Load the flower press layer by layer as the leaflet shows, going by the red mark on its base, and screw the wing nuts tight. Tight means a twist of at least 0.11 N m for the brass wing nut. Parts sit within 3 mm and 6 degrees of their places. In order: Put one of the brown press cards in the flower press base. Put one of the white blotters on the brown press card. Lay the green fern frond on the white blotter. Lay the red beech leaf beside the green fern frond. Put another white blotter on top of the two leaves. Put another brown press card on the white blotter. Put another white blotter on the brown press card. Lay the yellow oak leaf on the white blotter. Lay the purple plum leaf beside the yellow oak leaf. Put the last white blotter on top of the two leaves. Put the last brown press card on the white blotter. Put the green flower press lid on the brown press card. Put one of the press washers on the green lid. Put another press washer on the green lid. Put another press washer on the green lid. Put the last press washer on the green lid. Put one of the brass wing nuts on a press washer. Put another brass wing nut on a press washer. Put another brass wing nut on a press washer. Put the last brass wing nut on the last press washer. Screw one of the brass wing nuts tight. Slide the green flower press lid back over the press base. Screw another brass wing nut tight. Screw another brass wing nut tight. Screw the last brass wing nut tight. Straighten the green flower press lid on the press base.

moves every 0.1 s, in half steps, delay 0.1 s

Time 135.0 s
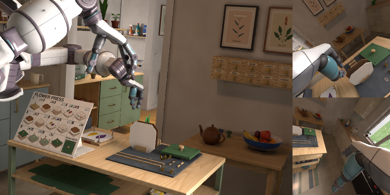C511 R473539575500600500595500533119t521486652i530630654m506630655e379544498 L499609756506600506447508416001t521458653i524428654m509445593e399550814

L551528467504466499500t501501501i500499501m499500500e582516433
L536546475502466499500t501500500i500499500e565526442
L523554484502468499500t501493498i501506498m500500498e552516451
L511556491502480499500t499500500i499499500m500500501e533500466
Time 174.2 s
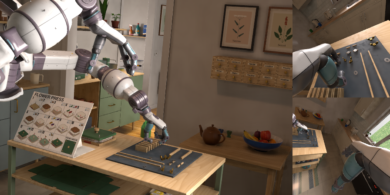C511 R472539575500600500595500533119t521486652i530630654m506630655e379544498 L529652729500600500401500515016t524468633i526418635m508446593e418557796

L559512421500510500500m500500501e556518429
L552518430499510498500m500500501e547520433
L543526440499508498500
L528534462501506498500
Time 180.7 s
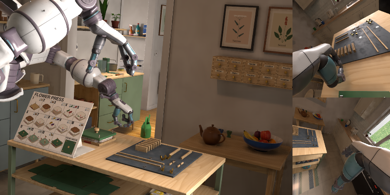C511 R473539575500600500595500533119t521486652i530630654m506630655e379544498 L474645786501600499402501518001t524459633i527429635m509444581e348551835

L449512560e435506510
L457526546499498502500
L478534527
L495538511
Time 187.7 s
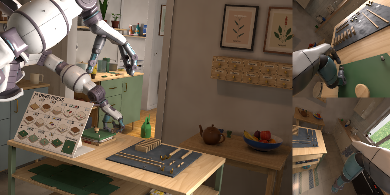C511 R473539575500600500595500533119t521486652i530630654m506630655e379545498 L464656798503599512401501516015t524467633i526418635m509446592e341555836

L500472500
hold
hold
hold
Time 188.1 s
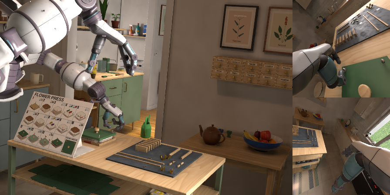C511 R473539575500600500595500533119t521486652i530630654m506630655e379545498 L464654798502599512401500516015t524467633i526418635m509446593e340554836

L529500465498510501500e543490494
L557500427498518501500e583486487
L570500410498522501500e597488481
L570504412496522501500e597492476
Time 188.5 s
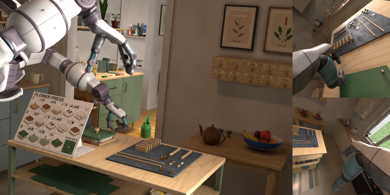C511 R472539575501600500595500533119t521486652i530630654m506630655e379544498 L474654786503600510404500527015t524467633i526418635m509446593e354552834

L567502413496520501500e596492472
L565500415496520501500e595492467
L567496415496522501500
L567502415496522501500
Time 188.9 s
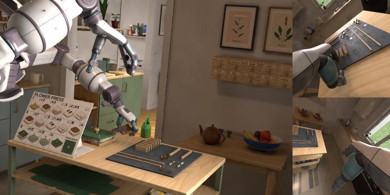C511 R472539575501600500595500533119t521486652i530630654m506630655e379544498 L490654765503600506410500544015t524467633i526418635m509446593e375550827

L567502413496520501500
L567500413495520503500e587502451
L567500415495522503500e584506448
L567502415496522501500e578520446
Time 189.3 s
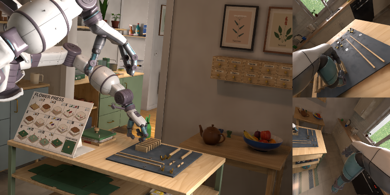C511 R473539575501600500595500533119t521486652i530630654m506630655e379544498 L504654749501600503417500556015t524467633i526418635m509446593e395551816

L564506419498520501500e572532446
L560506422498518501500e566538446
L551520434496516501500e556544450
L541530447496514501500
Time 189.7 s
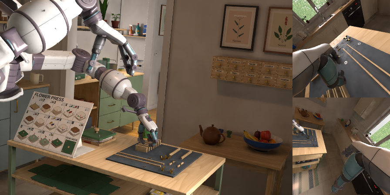C511 R473539575500600500595500533119t521486652i530630654m506630655e379544498 L517657732500600500426500567015t524467633i526418635m509446593e410559805

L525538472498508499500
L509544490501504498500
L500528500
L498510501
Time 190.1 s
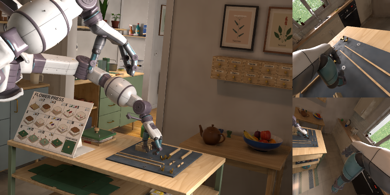C511 R473539575500600500595500533119t521486652i530630654m506630655e379544498 L520665728500600500429500571015t524467633i526418635m509446593e414567800

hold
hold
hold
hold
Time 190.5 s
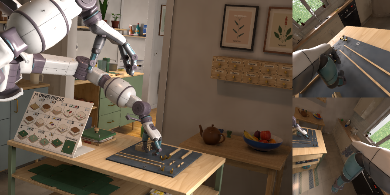C511 R473539575500600500595500533119t521486652i530630654m506630655e379544498 L520665728500600500429500571015t524467633i526418635m509446593e413567800

hold
hold
L507494504500486500500
L515488506500470500500e512452493
L517484505500466500500e516440488
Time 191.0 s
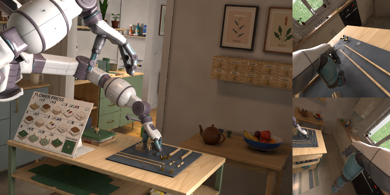C511 R473539575501600500595500533119t521486652i530630654m506630655e379545498 L522664730500600500422500562015t524467633i526418635m509446593e414562800

L515488505500466500500e517442484
L517486505501466498500e516448482
L517486507500466500500e513458483
L517486507500464500500
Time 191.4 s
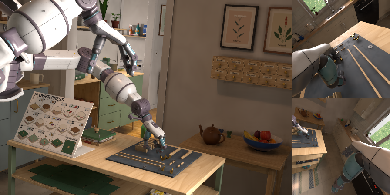C511 R473539575500600500595500533119t521486652i530630654m506630655e379544498 L525661730500600499410500543015t524467633i526418635m509446593e418551796

L514490508502464501500
L517486507501466498500
L517486505501466498500
L517488507500466500500e507502490
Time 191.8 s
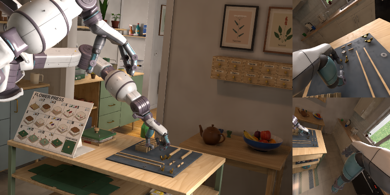C511 R473539575500600500595500533119t521486652i530630654m506630655e379545498 L528658732500600499401500515015t524467633i526418635m509446593e419551795

L517488505501466498500e510500486
L517496505502466499500
L513510504502466501500
L511512505500464500500
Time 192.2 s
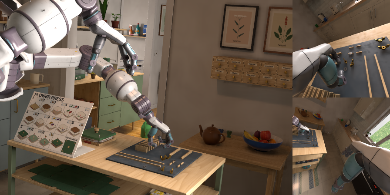C511 R472539575500600500595500533119t521486652i530630654m506630655e379544498 L532657734500600499400500492015t524467633i526418635m509446593e421553792

L505520504500468500500
L500534500502480501500e513520483
L501538498e510520486
L498528499e504514493
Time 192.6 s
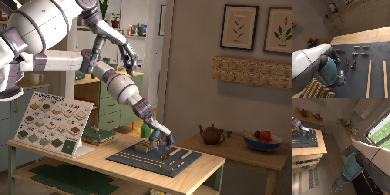C511 R473539575500600500595500533119t521486652i530630654m506630655e379544498 L533663734500600499404499473015t524467633i526418635m509446593e424557789

hold
L500500500
hold
hold
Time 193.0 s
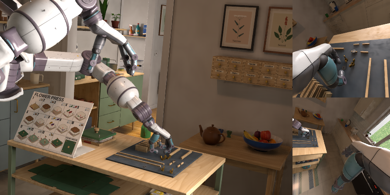C511 R472539575500600500595500533119t521486652i530630654m506630655e379544498 L532665734500600500404500474015t524467633i526418635m509446593e424558789

hold
hold
hold
L506506500
L511512497
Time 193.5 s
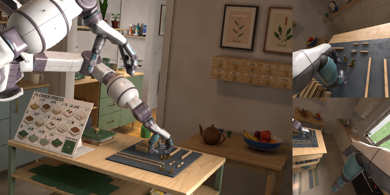C511 R472539575501600500595500533119t521486652i530630654m506630655e379544498 L533666734500600500404500474015t524467633i526418635m509446593e424558788

L509518497
L504518499
L502516501
L500514500
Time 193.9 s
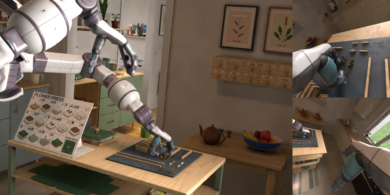C511 R473539575500600500595500533119t521486652i530630654m506630655e379544498 L534669734500600500404499474015t524467633i526418635m509446593e425561787

L500508500
hold
hold
Lt500498500i499501501
Lt500495500i500504501
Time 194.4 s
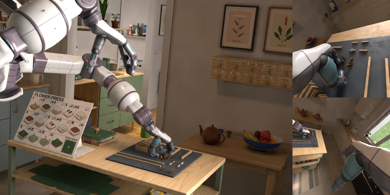C511 R472539575500600500595500533119t521486652i530630654m506630655e379544498 L534670734500600500403500474014t524467633i526418635m509446593e425562787

hold
Lt500496500i500505500
Li500505500
L498504499500500500500
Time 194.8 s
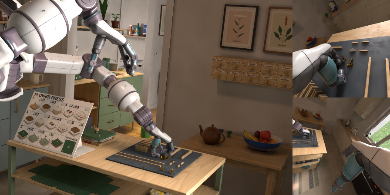C511 R473539575500600500595500533119t521486652i530630654m506630655e379544498 L535670734500600500404500474006t524461633i527425635m509446593e425562787

Lt500498500i500504501
Lt500497500i500504501
Lt500497500i500504501
Lt500496500i500504501
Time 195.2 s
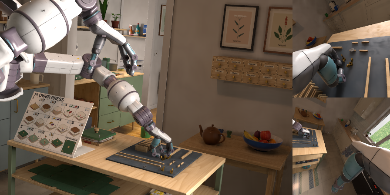C511 R472539575501600500595500533119t521486652i530630654m506630655e379544498 L535670734500600500404500474002t524460634i527428635m509446593e425562787

Lt500499499i500501500
Lt501497498i501502498m500500498
Li501503498m500501496
Lt501496498i501504498
Li500504499m500500496
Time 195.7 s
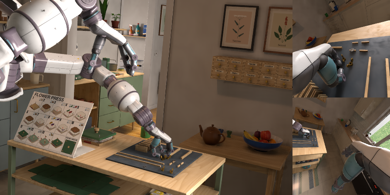C511 R473539575500600500595500533119t521486652i530630654m506630655e379544498 L535670734500600500404500474002t524460633i527428635m509446589e425562787

Lm500500496
Lm500500496
L500502500
L500494500m500500496
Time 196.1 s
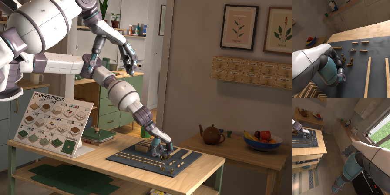C511 R472539575501600500595500533119t521486652i530630654m506630655e379544498 L535670734500600500404500474002t525460633i527429635m509446585e425562787

L498482501e498482506
L486458513500496500500e488466519
L469440526500490500500m500499498e475456534
L445444544500484500500e459458553
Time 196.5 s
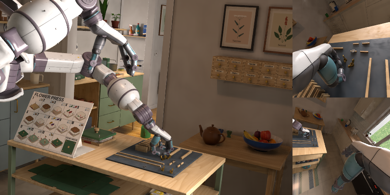C511 R473539575500600500595500533119t521486652i530630654m506630655e379544498 L532664736500600500404500471002t525460633i527429635m509446582e422556791

L426462560500482500500e446468563
L418476567499482502500e438476567
L419478570499482502500e435476564
L415490569499482502500e434484560
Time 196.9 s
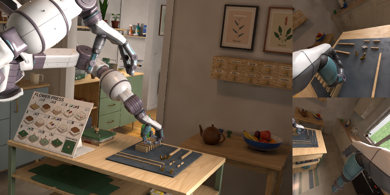C511 R472539575501600500595499533119t521486652i530630654m506630655e379545498 L517655748501600499409501459002t525460633i527429635m509445581e409550805

L415488569501482502500e431486559
L415488569501482502500e428486554
L415490571499482502500e427490551
L415488571499480502500e423490550
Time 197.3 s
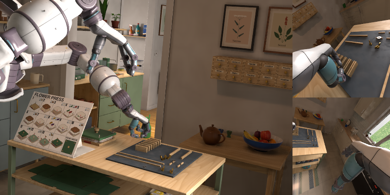C511 R473539575501600500595499533119t521486652i530630654m506630655e379544498 L498652763501600500415501447002t525460633i527429635m509445581e393547817

L413494570501480504500e421496548
L416488571501482502500e417494542
L416488571499482502500e413494539
L415490571499480502500e410496538
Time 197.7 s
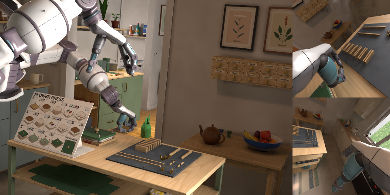C511 R473539575501600500595499533119t521486652i530630654m506630655e379544498 L477649779501600500424501434002t525460633i527429635m509445581e374546827

L413492570501482502500e409502534
L417488569501482502500e399516533
L417490569499482502500e391526530
L415492571499482502500
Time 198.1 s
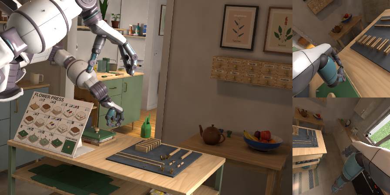C511 R473539575501600500595500533119t521486652i530630654m506630655e379544498 L459647794501600499434500425002t525460633i527429635m509445581e351549834

L415492571501482502500
L420492568502482501500
L423500563502482501500
L434510554499484502500
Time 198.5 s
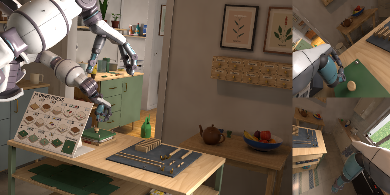C511 R472539575501600500595499533119t521486652i530630654m506630655e379545498 L443646807501600500444500417002t525460633i527429635m509445581e328553836

L447520545499486502500e446508499
L469534528e475504499
L488540511
L499530502
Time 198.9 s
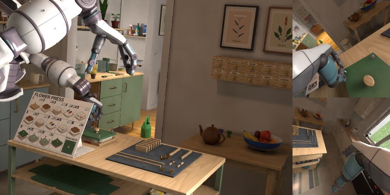C511 R472539575501600500595499533119t521486652i530630654m506630655e379544498 L433651815500600499450500413002t525460633i527429636m509445581e321555836

L502510499
Lt499496499i501504498
hold
hold
